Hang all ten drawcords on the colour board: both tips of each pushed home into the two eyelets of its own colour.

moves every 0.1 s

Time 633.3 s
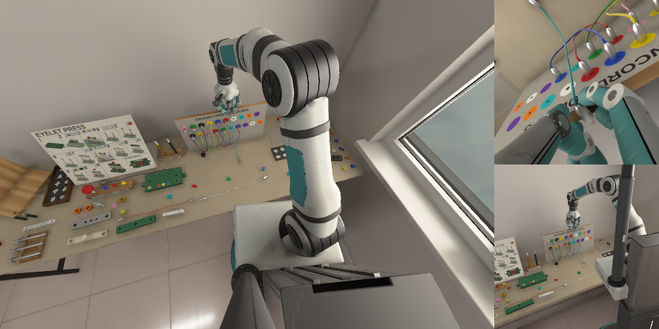C561 R477638402499600504472496596040t500528600i515495647m517522647r483522646l484495646e521541313

Rm498499500r502499500
hold
hold
hold
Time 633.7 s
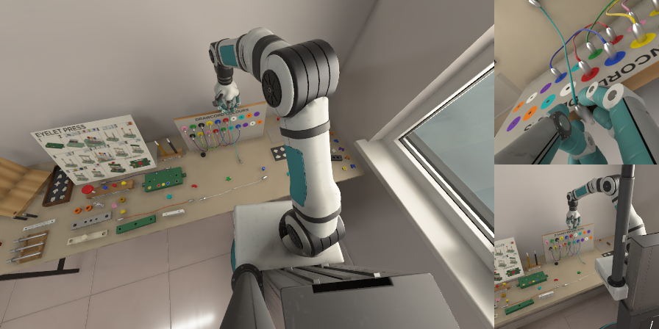C561 R477638402499600504472496596038t500528600i515495647m516521647r484521646l484495646e521541313

hold
R501500498504501501500
R501501497507502502500
R501500497509502502500
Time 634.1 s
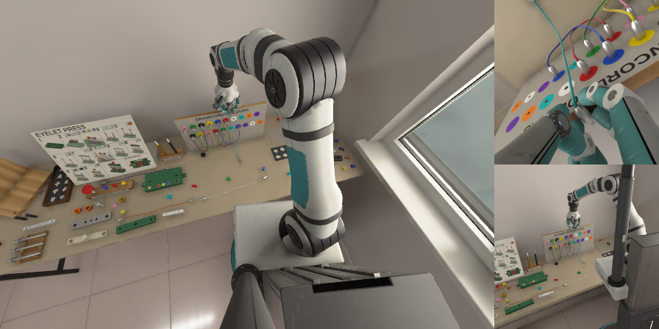C561 R477639401497599510474489596038t500528600i515495647m516521647r484521646l484495646e522540311

R502500497509502502500
R501501497509502502500
R502501497510501502500
R501501497509501502500
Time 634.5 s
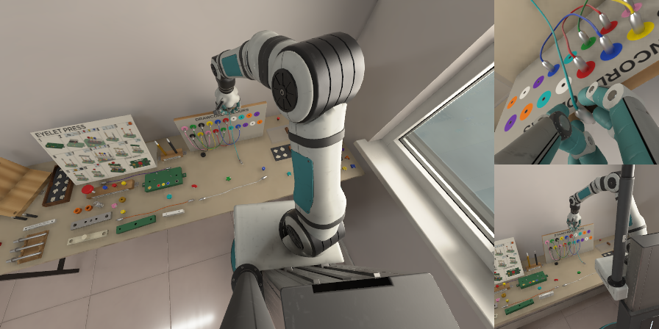C561 R477639401495597525477475594038t500528600i515495647m516521647r484521646l484495646e524536305

R501500497508502502500
R501500498
hold
hold
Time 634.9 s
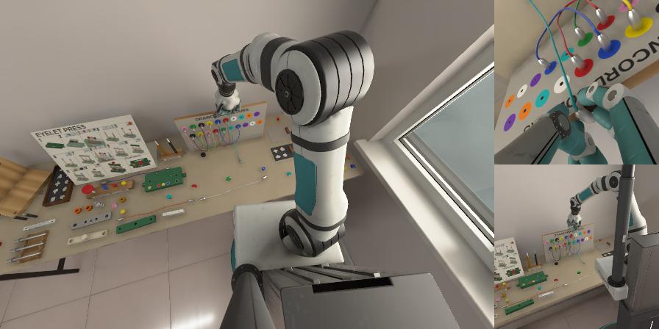C561 R476640401494595530479470593038t500528600i515495647m516521647r484521646l484495646e525534302

Ri489503497m496495500r504495500l510503498
Ri484505492l515505493
Ri484505492r503496500l515505493
Ri489503493l513504492
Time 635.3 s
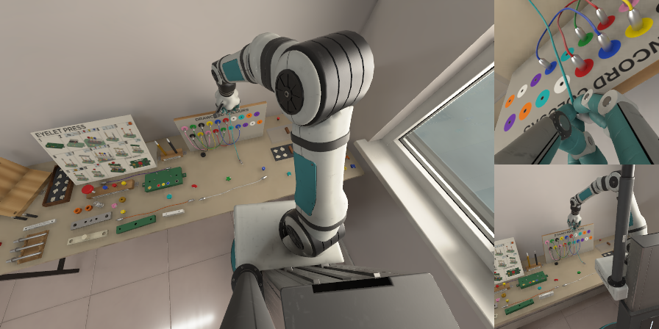C561 R477640401494595530479470593032t500528600i507499644m513517647r487518647l492499644e525534302

Ri482504487m498498499r502497499l518504488
Rm497497499r503496499
Rm496496499r504496499
Rm495496498r505496499
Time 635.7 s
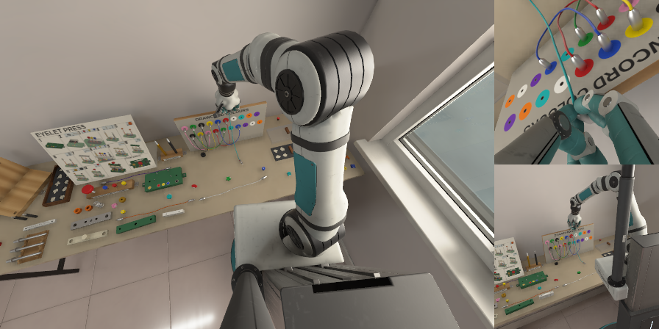C561 R476640401494595530479470593030t500528600i507500644m513516647r487516647l492499644e525534302

Rr505496498
Rm494497497r506497497
hold
hold
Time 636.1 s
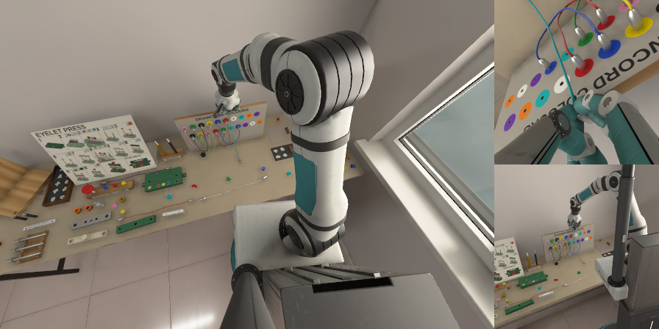C561 R476640401494595530479470593029t500528600i507500644m512516647r488516647l492499644e525534302

hold
hold
R502494495501499501500
R504489489503499501500
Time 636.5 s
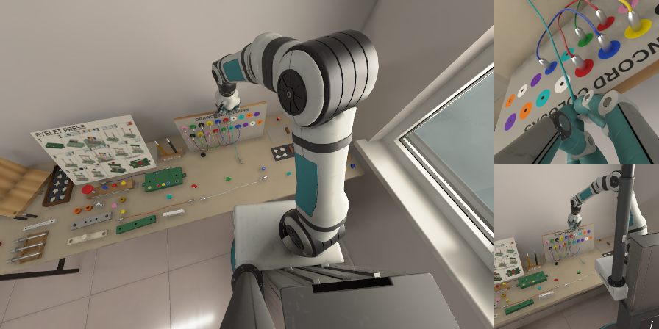C561 R477638399493595530478469592029t500528600i507500644m512516647r488516647l492499644e526534301

R508490477505499501500
R511495466508498502500
R512503462509497501500
R511511464509497500500
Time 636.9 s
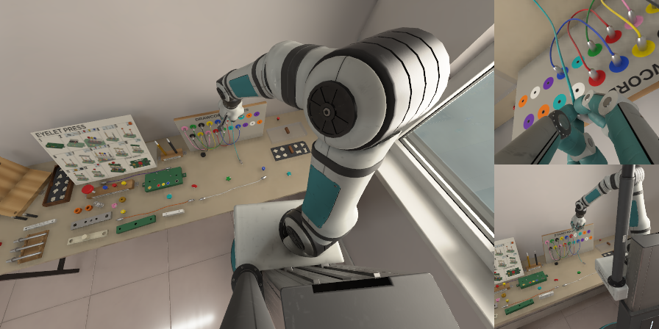C561 R481638386490591541476458587029t500528600i507500644m512516647r488516647l492499644e532528288

R506525476506498497500
R501536489504499494500
R498542498503499492500
R498542501503500492500
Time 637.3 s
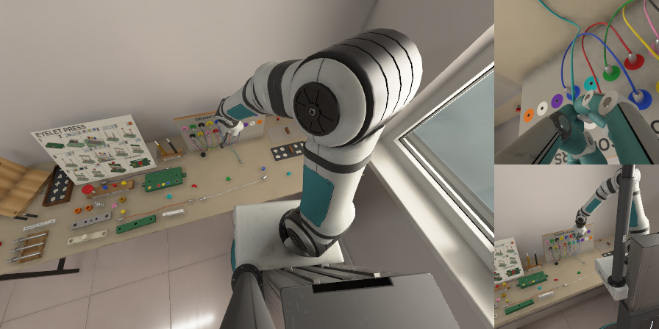C561 R481654382498588547470454584029t500528600i507500644m512516647r488516647l492499644e528529290

R499541502502500492500
R498539505502500493500
R499533513
R499525518501500499500
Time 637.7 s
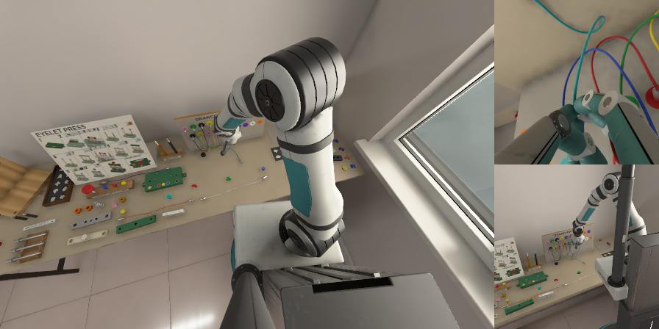C561 R481670386505587549466455583029t500528600i507500644m512516647r488516647l492499644e518536302

R499515518
R499506515
R500501508
R500499501500500500500
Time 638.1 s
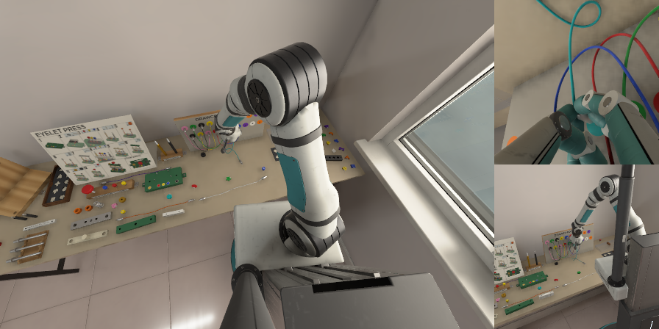C561 R480674392505587549466455583029t500528600i507500644m512516647r488516647l492499644e515540308

hold
hold
hold
hold
